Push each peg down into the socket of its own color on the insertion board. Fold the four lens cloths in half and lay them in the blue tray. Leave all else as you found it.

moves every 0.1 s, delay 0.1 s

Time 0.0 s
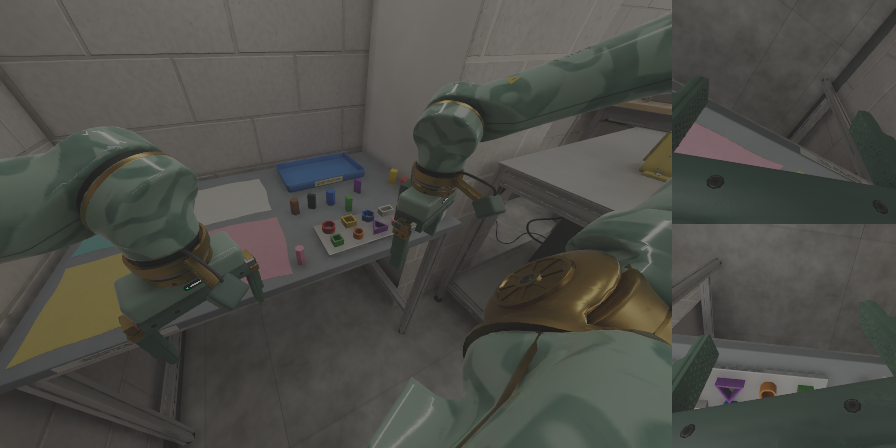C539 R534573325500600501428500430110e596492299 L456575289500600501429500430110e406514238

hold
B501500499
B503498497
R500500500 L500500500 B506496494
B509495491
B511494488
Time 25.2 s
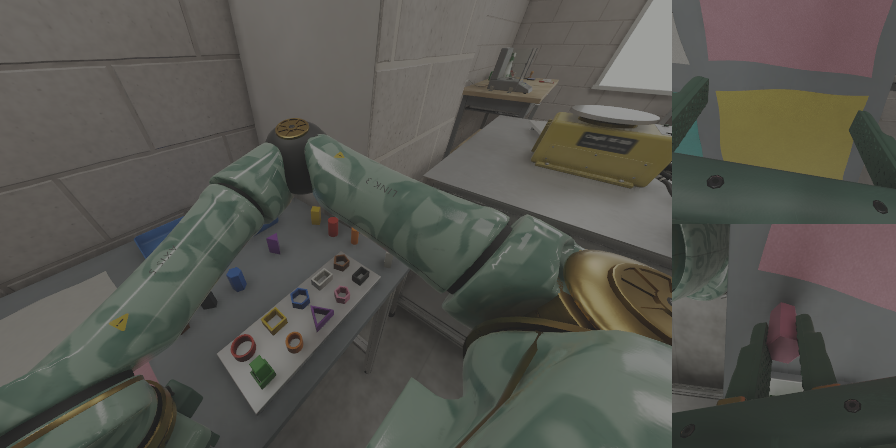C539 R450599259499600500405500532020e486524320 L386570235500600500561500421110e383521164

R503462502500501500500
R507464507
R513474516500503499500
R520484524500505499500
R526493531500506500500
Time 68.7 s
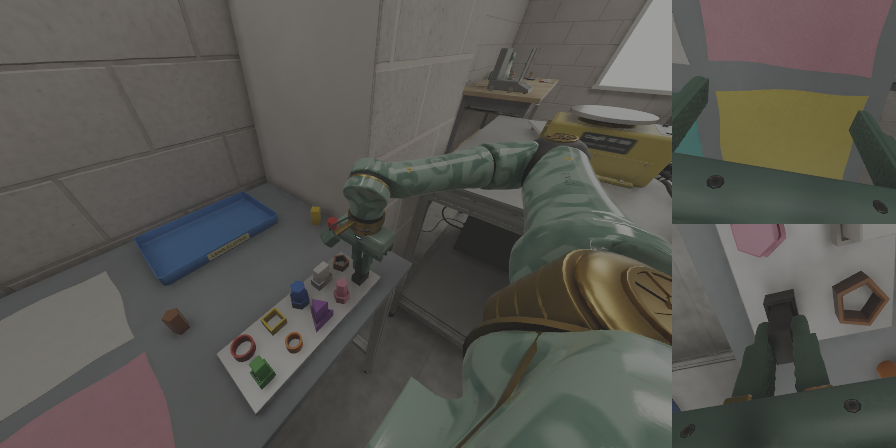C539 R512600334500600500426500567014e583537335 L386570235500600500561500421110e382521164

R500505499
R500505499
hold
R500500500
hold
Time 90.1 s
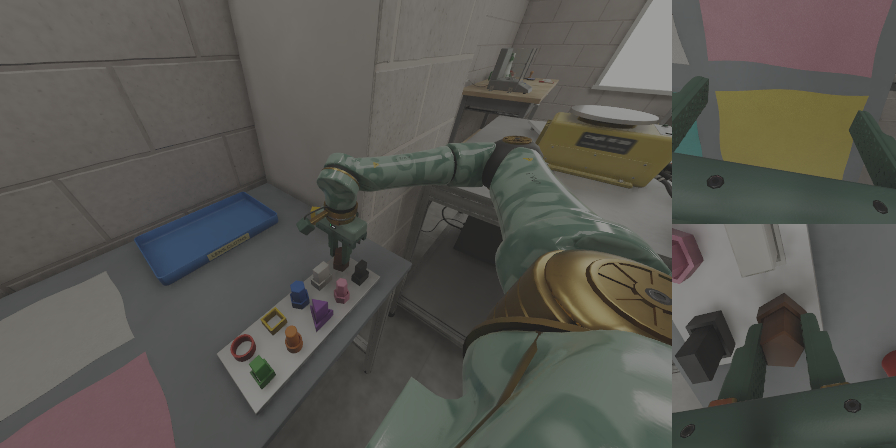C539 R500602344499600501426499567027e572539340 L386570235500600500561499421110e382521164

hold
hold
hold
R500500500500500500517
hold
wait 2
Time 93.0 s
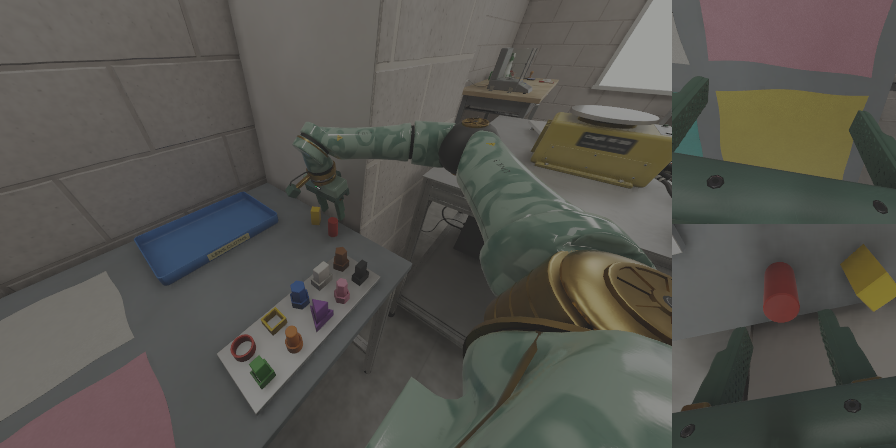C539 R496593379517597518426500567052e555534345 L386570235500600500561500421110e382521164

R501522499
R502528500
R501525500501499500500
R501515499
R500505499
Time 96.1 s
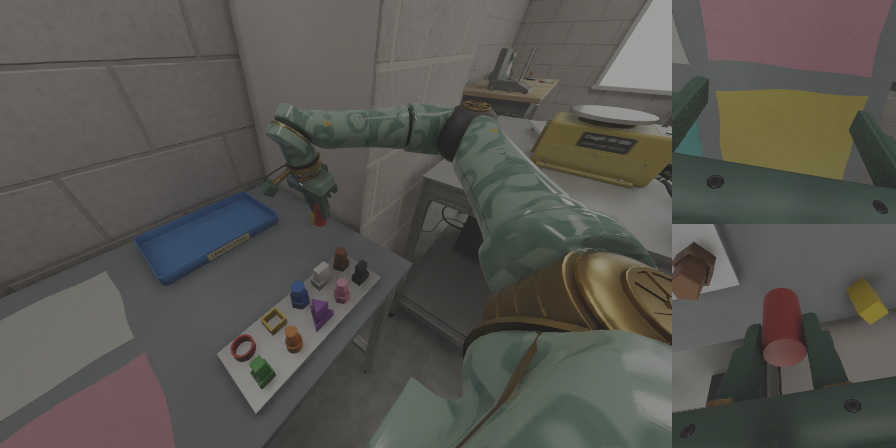C539 R487581360517596521425499567029e550527345 L386570235500600500561500421110e382521164

R481499459
R481499459
R481500459
R481500459
R480500460
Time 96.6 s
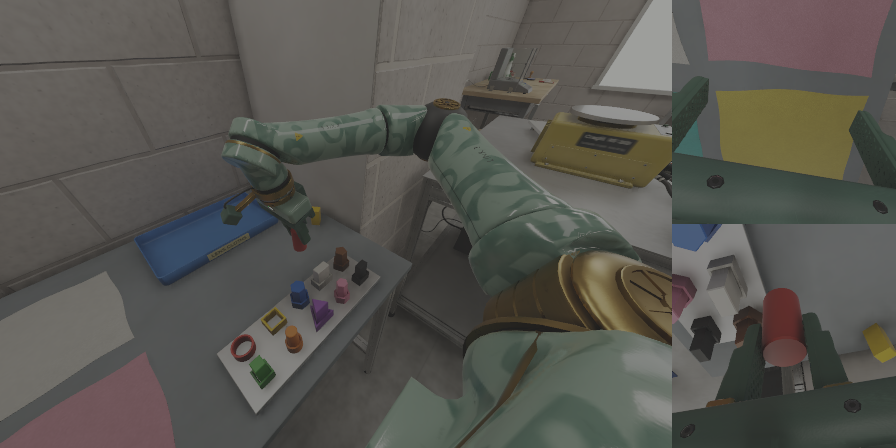C539 R476581336517596520425499567029e534527344 L386570235500600500561500421110e382521164

R481499459
R481499459
R481500460
R481500460
R481499459499501500500
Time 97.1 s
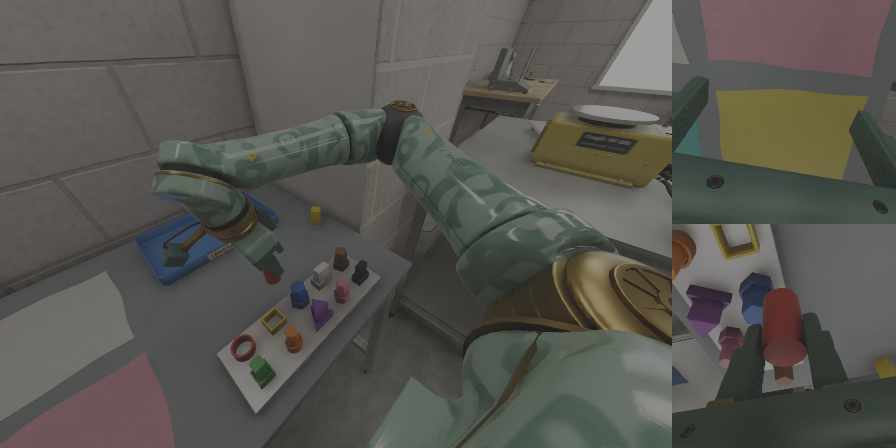C539 R466581317517596520425499567029e520527341 L386570236500600500561500421110e382521164

R481499460e463507484
R482502462500500500500
R484507466
R490515478
R496521490
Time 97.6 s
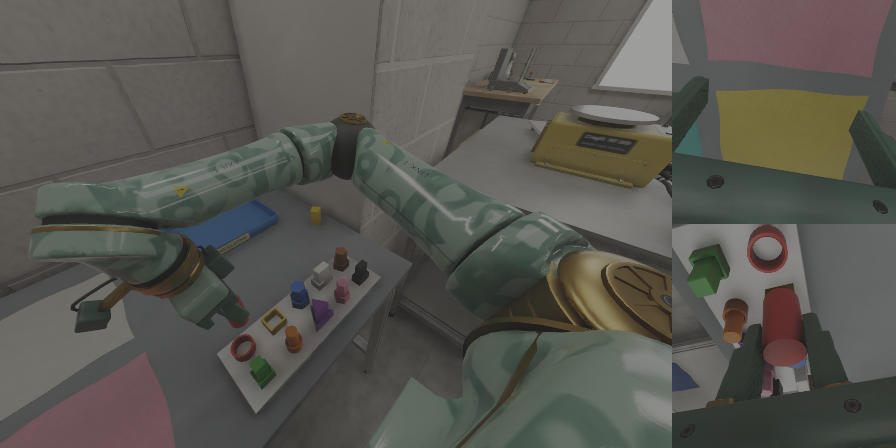C539 R456582297518596520426500567029e501530333 L386570236500600500561500421110e383521164

R499521497
R500516499
R500508500
R501502500
R501500500
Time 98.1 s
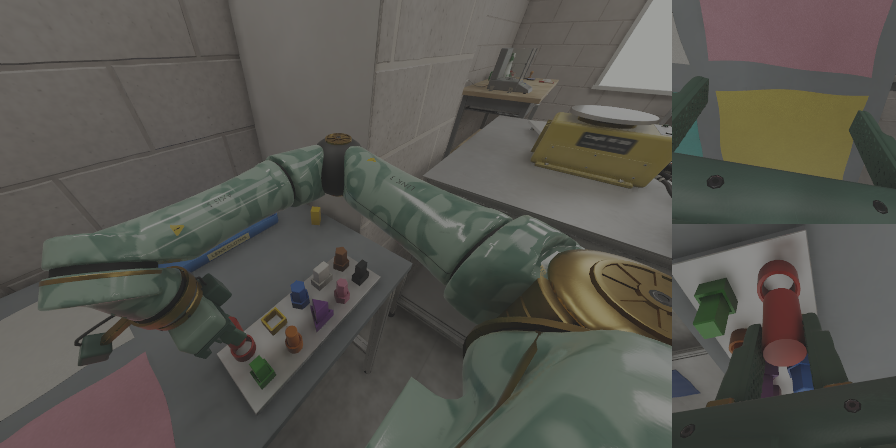C539 R455591294518596520426500567029e498536332 L386570235500600500561500421110e383521164

hold
hold
R501501499
R501503499
R501505499
R500505500
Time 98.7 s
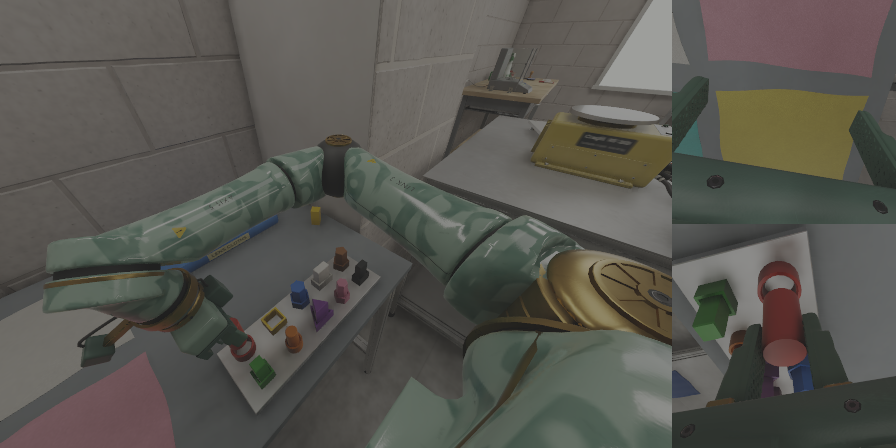C539 R455592294518596520426500567029e498536332 L386570235500600500561500421110e383521164

R500505500
R501505499
R501505499
R501505499
R500505500
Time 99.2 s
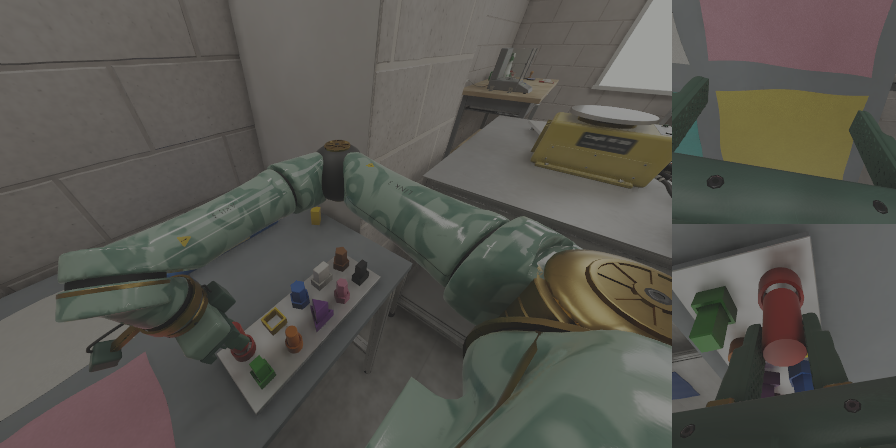C539 R455595294518596520426500567029e498538332 L386570235500600500561500421110e383521164

R500505500
R501505500
R500506499500500501500
R500507499
R500505499
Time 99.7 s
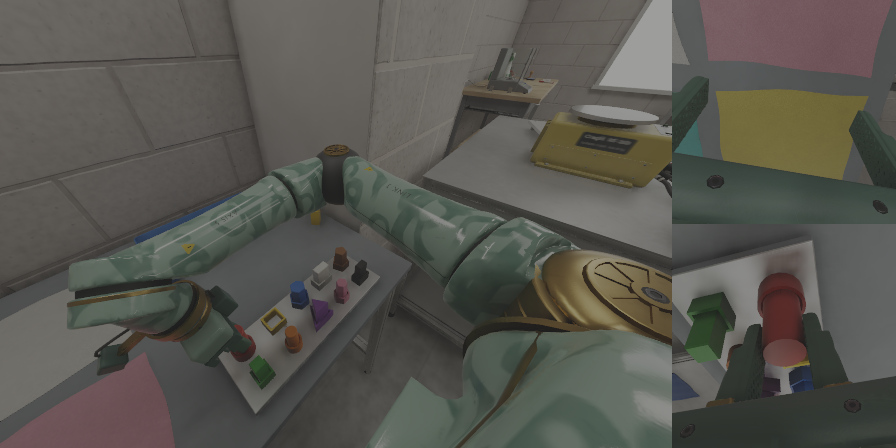C539 R455598294518596520426499567029e498540332 L386570235500600500561500421110e382521164

R500505499
R499505499
R499505499
R500505499
R500504499
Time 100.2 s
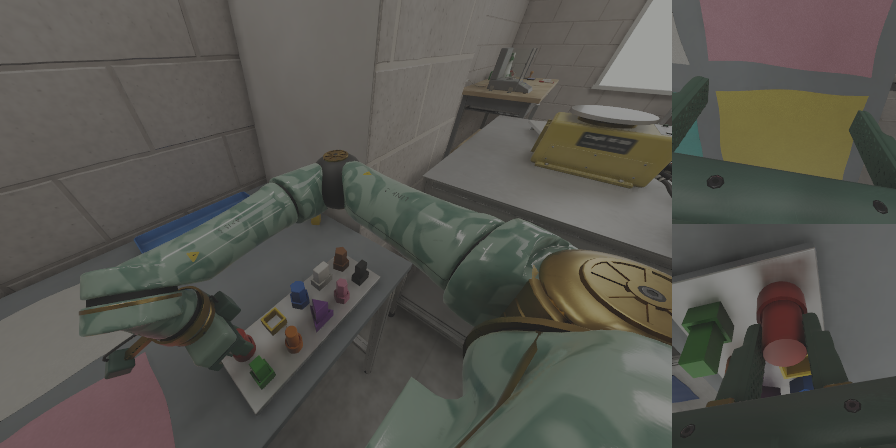C539 R455602294517596520426499567029e498542332 L386570235500600500561500421110e382521164

R500505499
R500500499
hold
hold
hold
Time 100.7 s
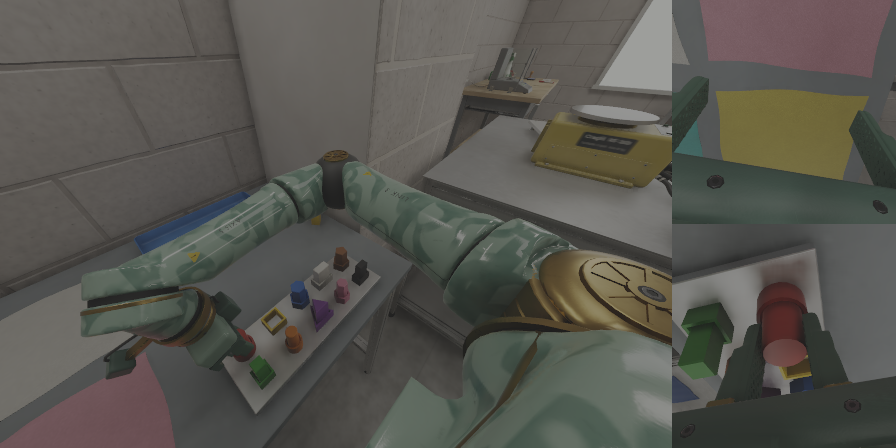C539 R455601294517596520426499567029e498542332 L386570235500600500561500421110e382521164

hold
hold
R500499500500500500500
hold
hold
hold
R500500499500500500517
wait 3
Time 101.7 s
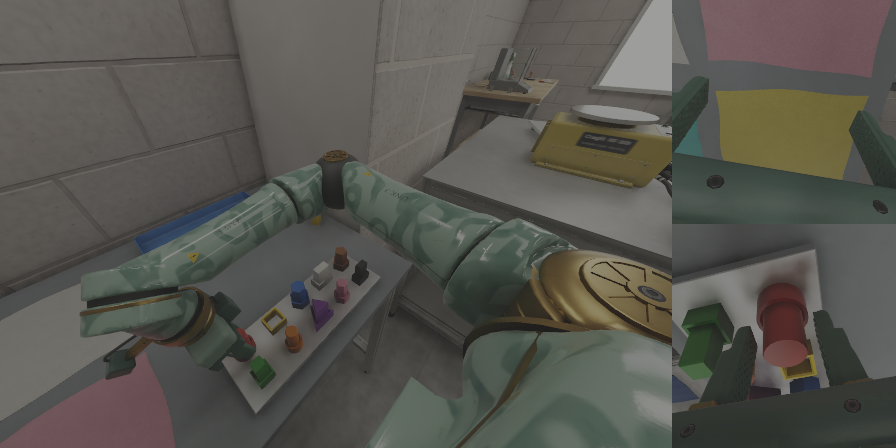C539 R455602294518596520426499567046e498542332 L386570235500600500561500421110e383521164

R501499500
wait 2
R500490500
R500480500
R500471501
R501469505500499500500
R505474515501497500500
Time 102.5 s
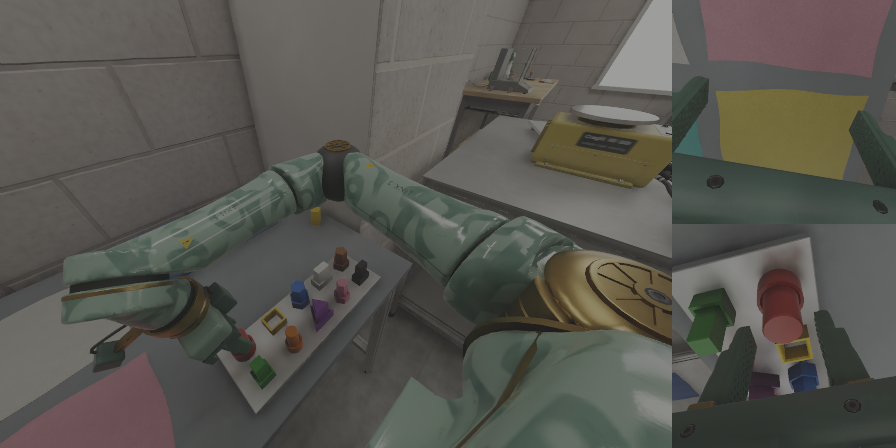C539 R455592295517596520426499567046e499534333 L386570235500600500561500421110e383521164

R508482526502495499500
R511491537503494499500
R512497543503493498500
R513500545503492498500e529494513
R513500546503492498500e529496512
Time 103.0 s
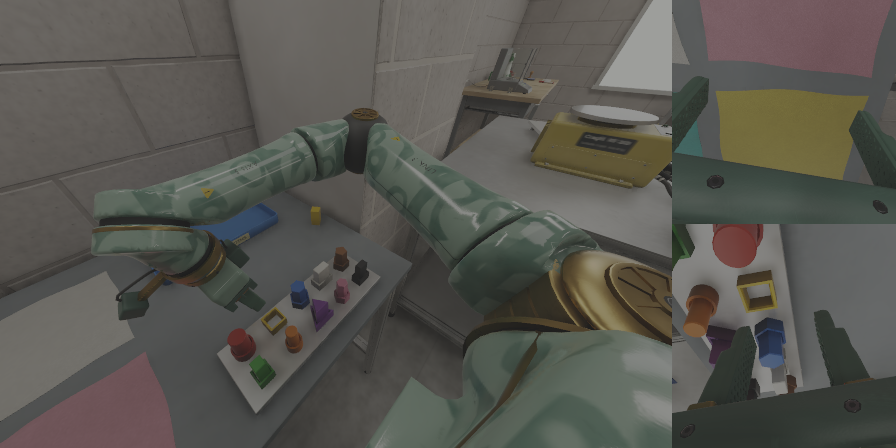C539 R460586312517595525419498559046e512527339 L386570235500600500561500421110e383521164

R513500546503492498500
R512499546504492499500
R512499545504492499500
R513500545504492499500
R513500545503492499500
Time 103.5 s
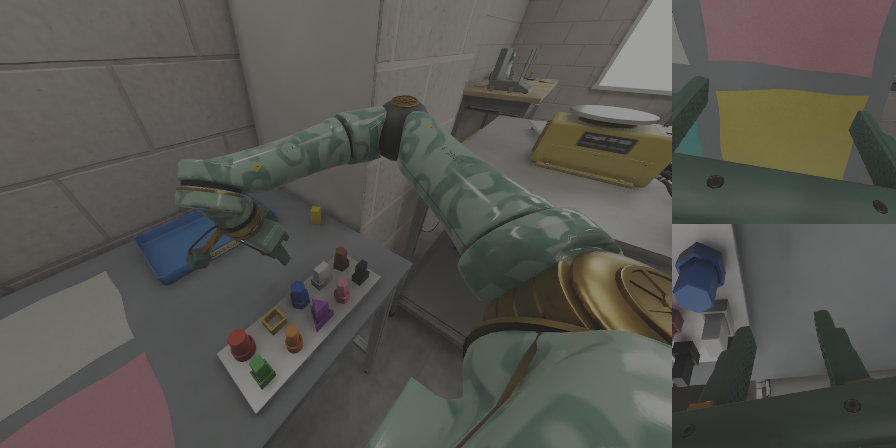C539 R466586336515593533411498546046e527525343 L386570235500600500561500421110e383521164

R512500546503492498500
R512499545504492498500
R512499545504492499500
R512499545504492499500
R512500545503493499500
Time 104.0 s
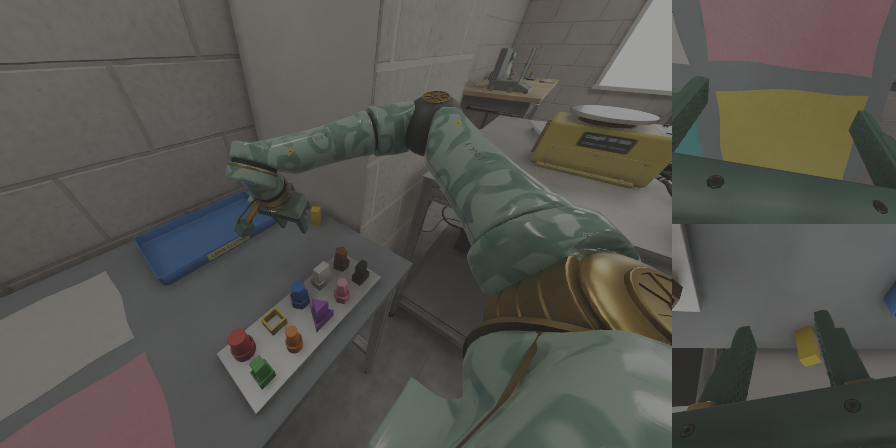C539 R473586361512591540405498532046e539524344 L386570235500600500561500421110e383521164

R512500545503492499500
R512500545504492499500
R512500545504492499500
R511501543503492499500
R509505534503494499500
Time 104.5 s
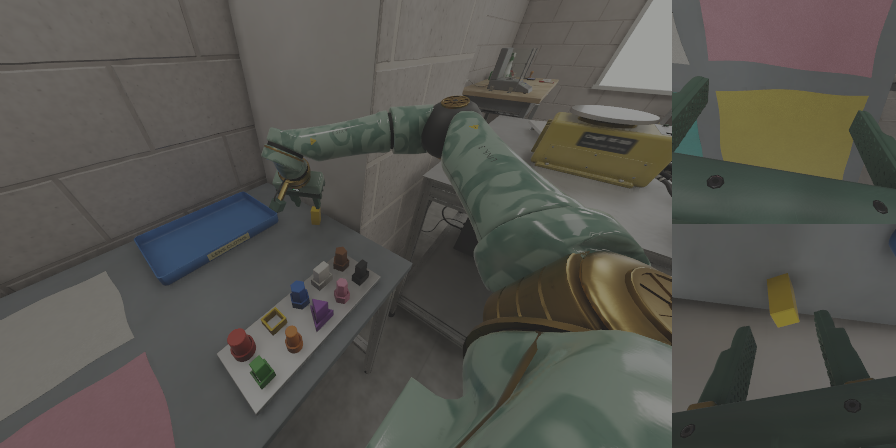C539 R479586383508588546402499520046e545526345 L386570235500600500561500421110e382521164

R506510523502496499500
R503514511
R501514503
R500508499
R500502499
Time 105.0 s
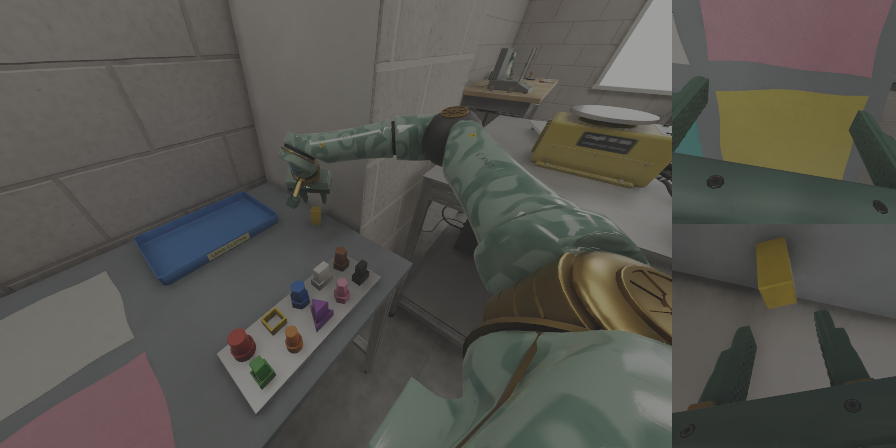C539 R482593394507587549401500513046e546530345 L386570235500600500561500421110e383521164

hold
hold
R500511500501499500500
R500522500
R501528499501498501500
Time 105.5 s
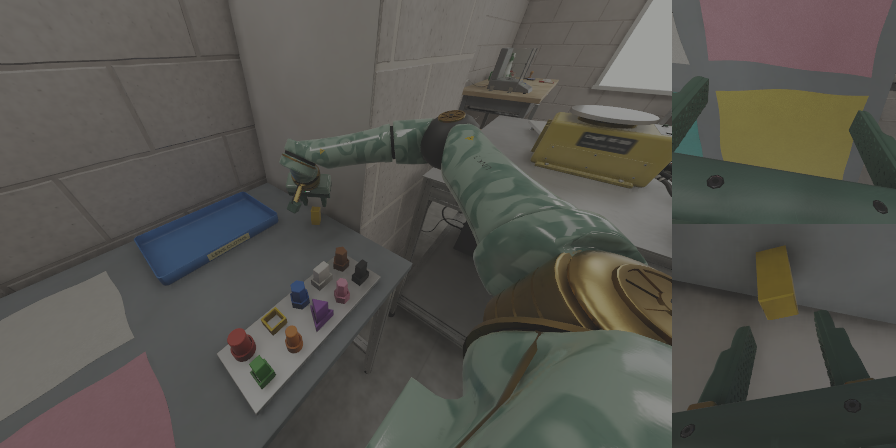C539 R482597394507587550401500512046e545532346 L386570235500600500561500421110e382521164

R501525499
R501515499
R500505500
hold
hold
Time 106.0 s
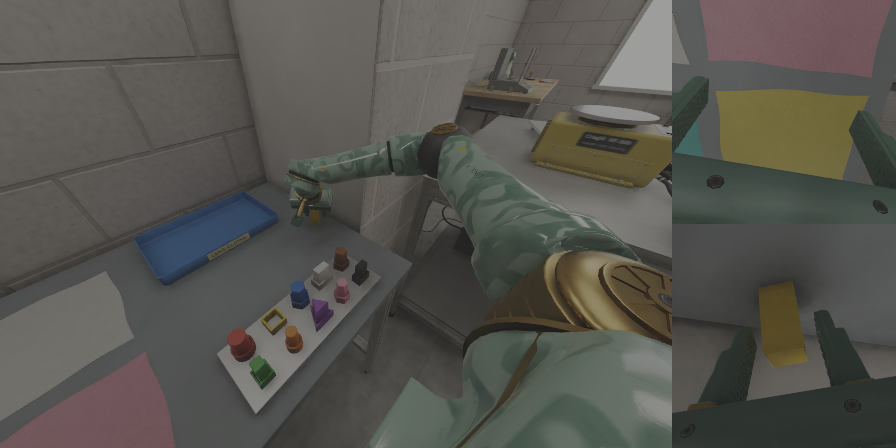C539 R482605394505586550401499511046e546536346 L386570235500600500561500421110e383521164

R501499500500499500460
R501499500500499500460
R500499499500500500462
hold
hold
hold
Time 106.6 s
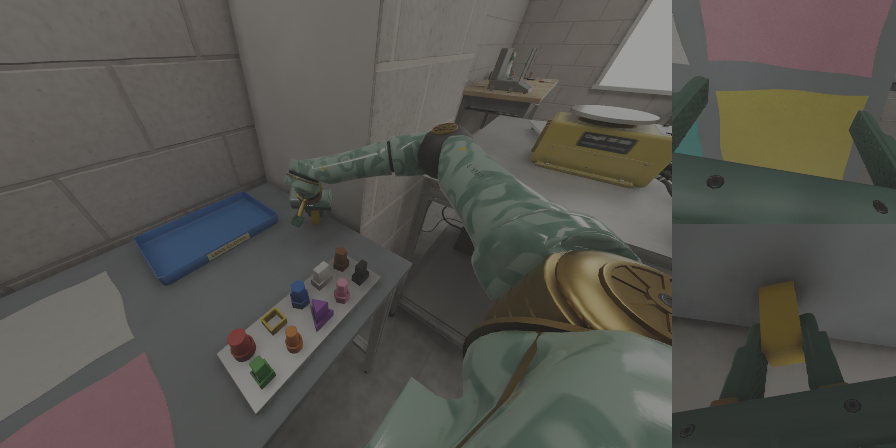C539 R482604394505586550401499510026e546536346 L386570235500600500561500421110e383521164

R500490500
R500479500
R501468500
R501462499
R500460496500501500500
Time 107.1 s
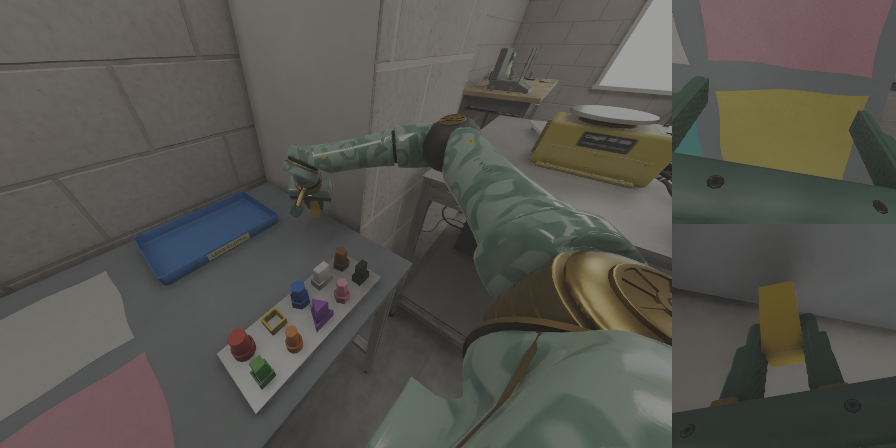C539 R482593394504586550401499510026e547530345 L386570235500600500561500421110e383521164

R498462492500502499500
R497472481500504499500
R495482470500506500500
R494492462500508500500
R493497456500510499500
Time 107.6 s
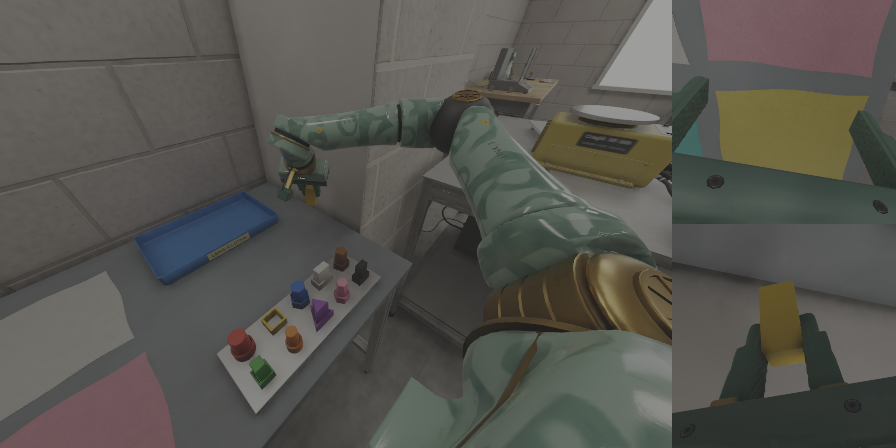C539 R480580382509586550402499519026e546523344 L386570235500600500561500421110e382521164

R492500453500510499500
R492500453500510500500
R493500453499510500500e480496498
R493500453499510500500e478498498
R492500453500510500500
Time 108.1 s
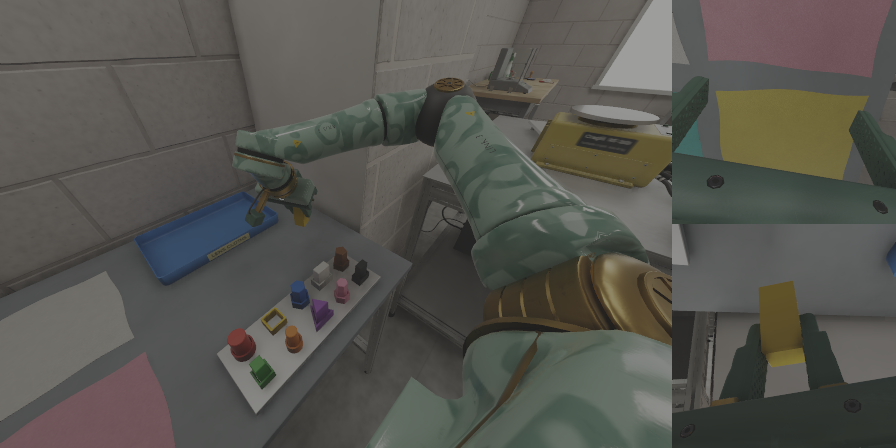C539 R476580358518586547407499536026e536520343 L386570235500600500561500421110e382521164

R492500452500511500500
R492500452500511499500
R492500452499510499500
R492501452499510500500
R493500453500510500500
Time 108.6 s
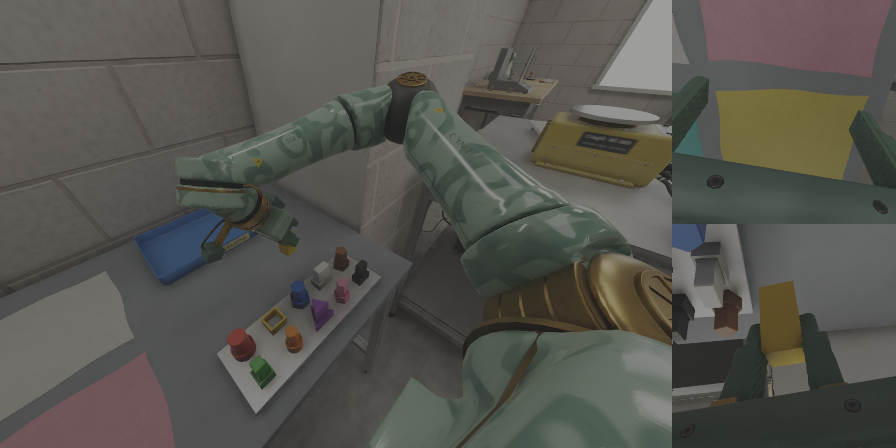C539 R472580335526586544414500551026e524518340 L386570235500600500561500421110e383521164

R493500453500510500500
R492501453499510500500e469501487
R493505457499509500500
R494510464500507500500
R496519477500505500500
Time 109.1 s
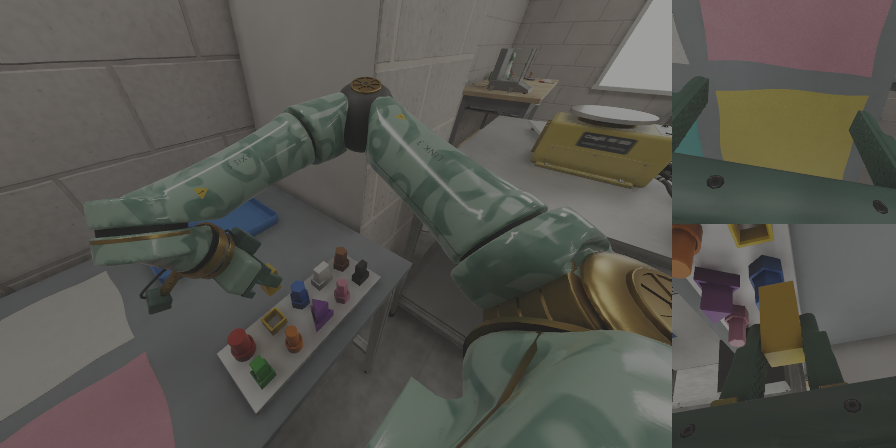C539 R467581312533586539424500565026e507519334 L386570235500600500561500421110e383521164

R498525489
R500524496
R501518499
R501509500
hold
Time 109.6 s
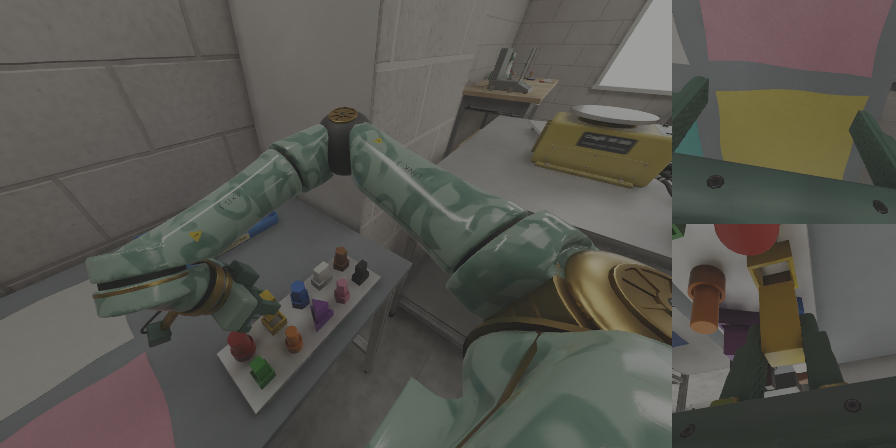C539 R467592307534586538426500567026e501527333 L386570235500600500561500421110e383521164

R500500499
hold
hold
R501501500
R501504499
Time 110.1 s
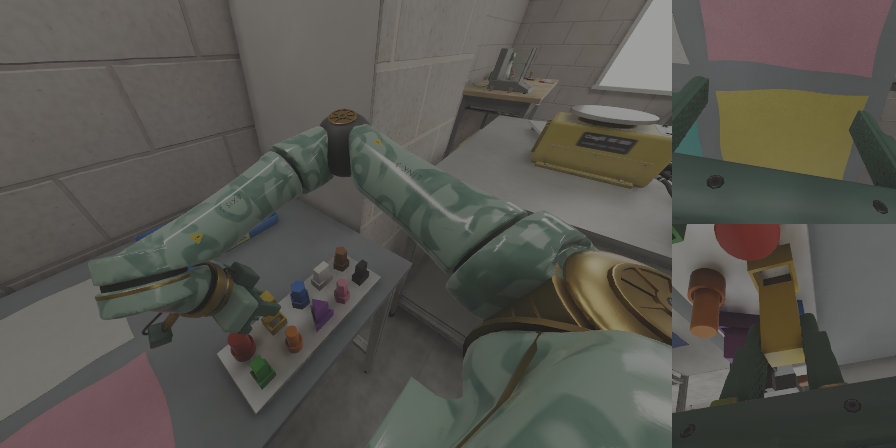C539 R467593307534586538426500567026e501528333 L386570235500600500561500421110e383521164

R500505499
R500505499
R500505499
R500505499
R500505500
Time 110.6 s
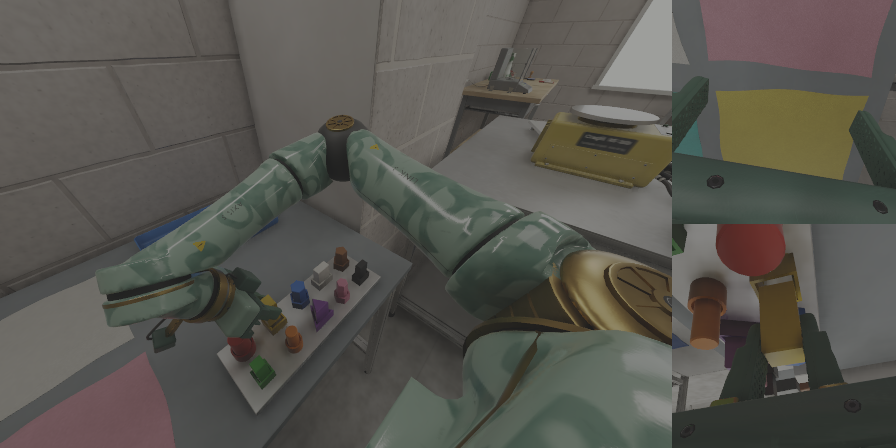C539 R467595307534586538426500567026e500530333 L386570235500600500561500421110e383521164

R500505500
R501505500
R501508500
R501500500
hold
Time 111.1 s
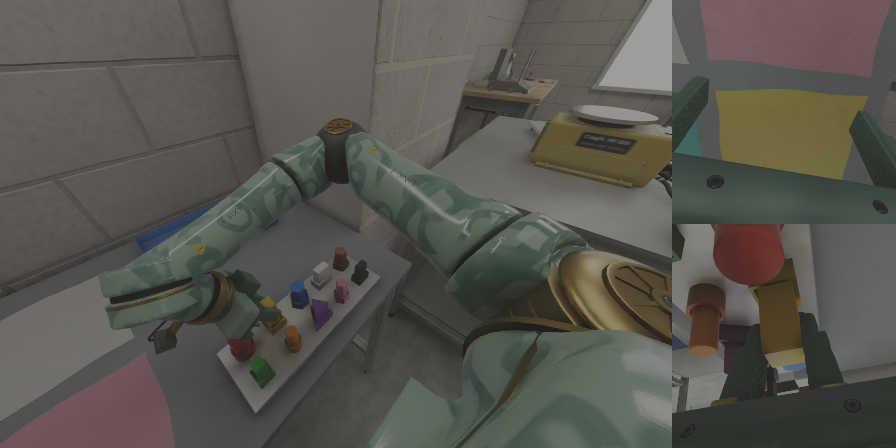C539 R466596307534586538426500567025e500530333 L386570236500600500561500421110e382521164

hold
hold
R500499499
hold
hold
R501501500
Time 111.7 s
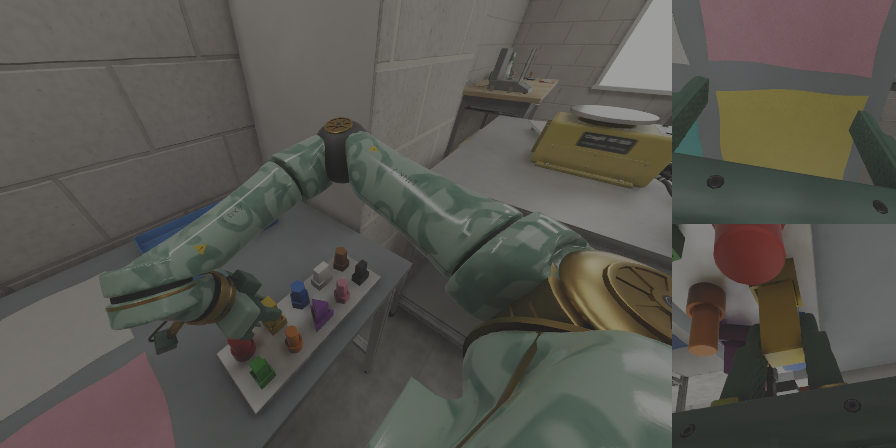C539 R466596307534586538426500567025e500530332 L386570235500600500561500421110e383521164

R501503500
R501505500
R500506499
R499507499
R499506499
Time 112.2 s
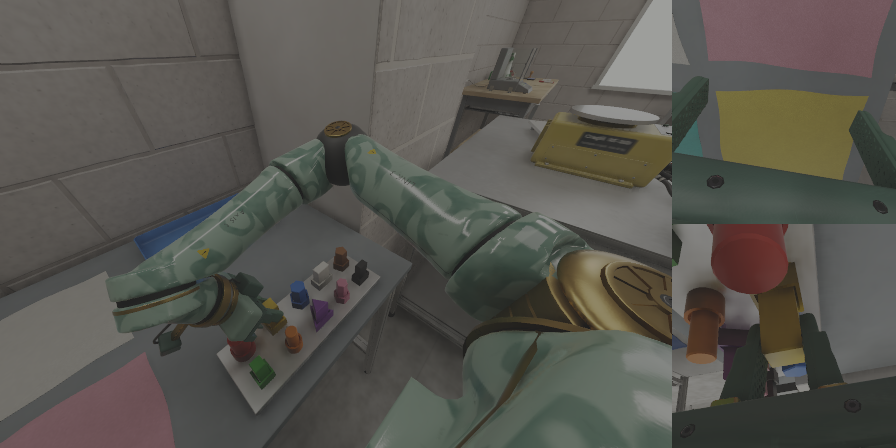C539 R467599307534586538426500567025e500532333 L386570235500600500561500421110e383521164

R499505499
R499505499
R499505499
R499504499
R499503499
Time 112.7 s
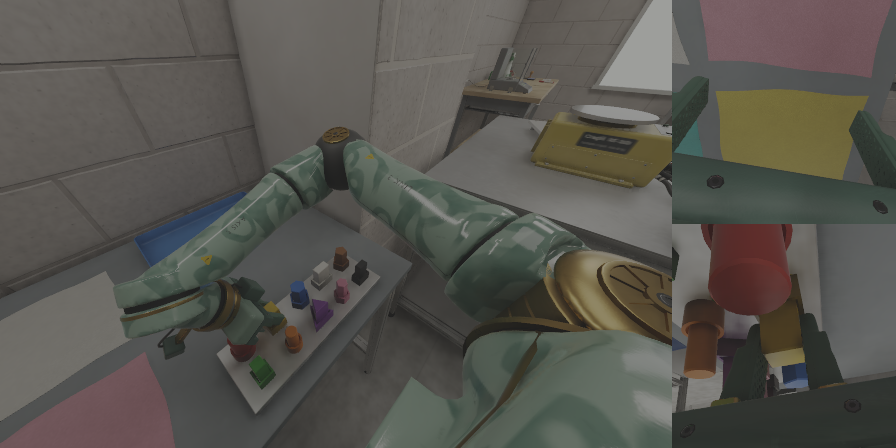C539 R467601308534586538426500567025e499534333 L386570235500600500561500421110e382521164

hold
R500500499
hold
hold
hold
R499500499
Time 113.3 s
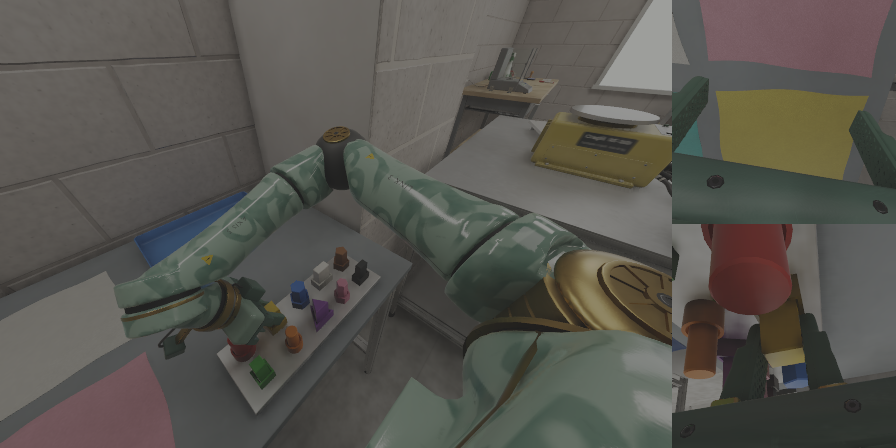C539 R467601307534586538426500567025e500533333 L386570235500600500561500421110e382521164

hold
R500499500
hold
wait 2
R500500499501500500516
hold
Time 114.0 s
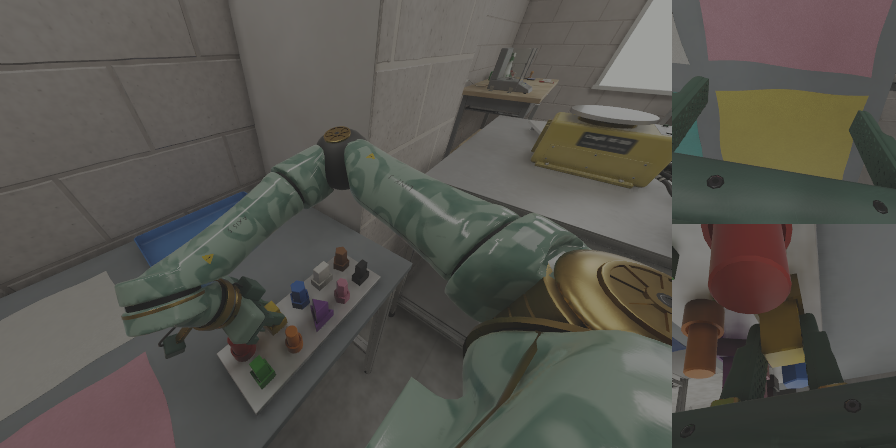C539 R467601307534586538426500567041e500533333 L386570235500600500561500421110e382521164

R500499500500500500500
hold
R501500500
hold
hold
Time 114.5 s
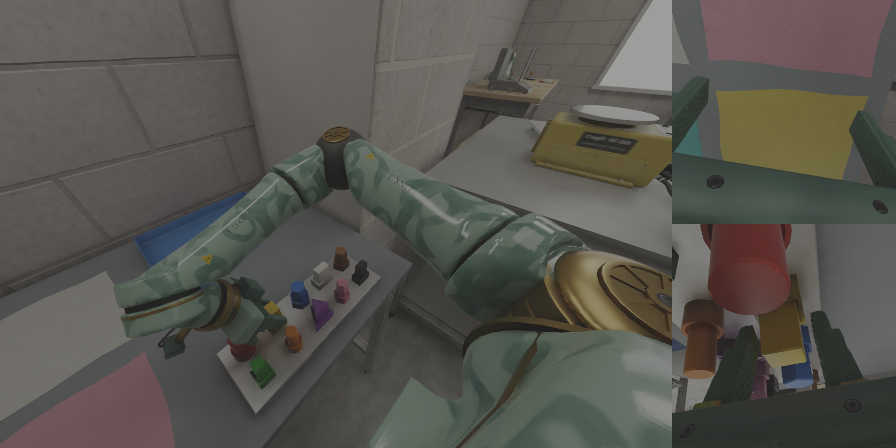C539 R467601307534586538426500567041e500533333 L386570235500600500561500421110e383521164

R500498500500500500505 L501499500500500500460
R500491499 L501499500500500500460
R500482498500500501500 L500499500500500500460
R499473498499500501500 L500500499500500500476
R497469498499500501500 L501501499
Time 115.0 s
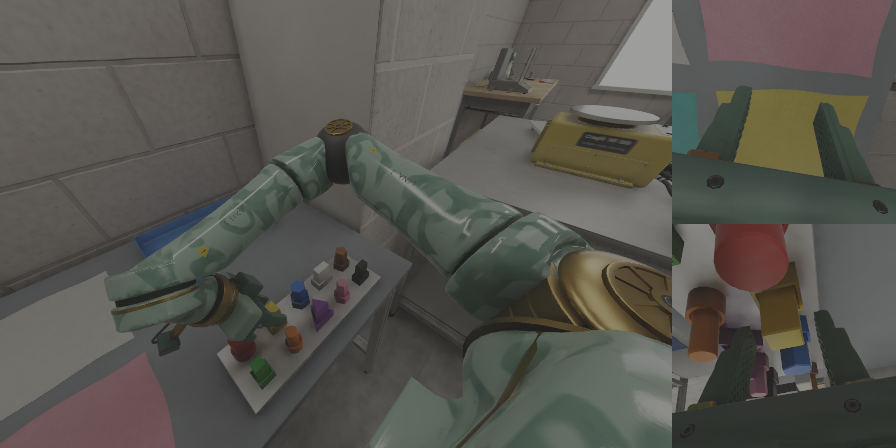C539 R467596307533586538426499567046e500531333 L386570236500600500561499421046e383521164

R492472493497500503500 L502503499501499499500
R486478486494501505500 L503504500503498497500
R478487479491501507500 L503506499504497496500
R472494474489501510500e491515497 L504509499504497495500
R469498472488501511500e489520496 L505510499505497495500
